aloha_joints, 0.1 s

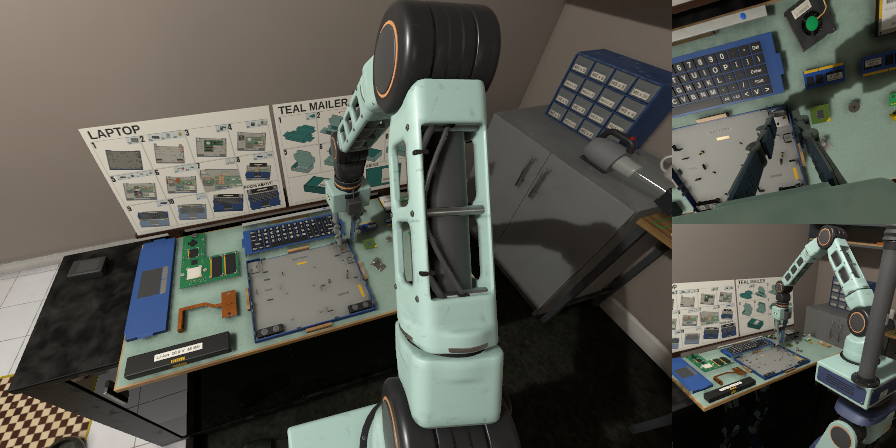R joints 10 38 7 102 -7 41 -4, 529 -36 66, 0 0 -100, 10 -100 0, 30. Torso joints 408. Base. Camera -1 117 685, 67 -16 -72, -23 -97 0
[0.168, 0.655, 0.127, 1.776, -0.123, 0.719, -0.069, 0.22, 0.408, 0.000, 0.000, 0.000]

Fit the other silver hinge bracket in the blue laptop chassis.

[0.249, 0.600, 0.168, 1.858, -0.154, 0.696, -0.243, 0.26, 0.408, 0.000, 0.000, 0.000]
